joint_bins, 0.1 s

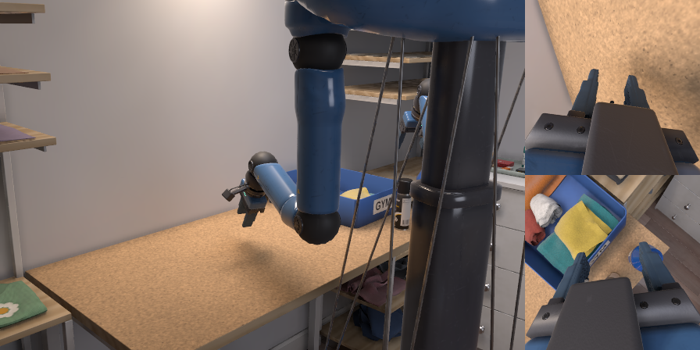R joints 25 4 139 3 -109 -3, 454 -381 268, 53 -20 -83, -35 -94 0, 71. L joints -4 -10 117 -1 -72 -88, 490 193 85, 56 -2 -83, -83 4 -56, 39. Torso joints 676. Base. Camera -892 813 615, 87 -42 -26, -44 -90 1

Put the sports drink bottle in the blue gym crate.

135 124 132 127 128 126 193 128 128 128 128 128 128 104 128 128 128 128
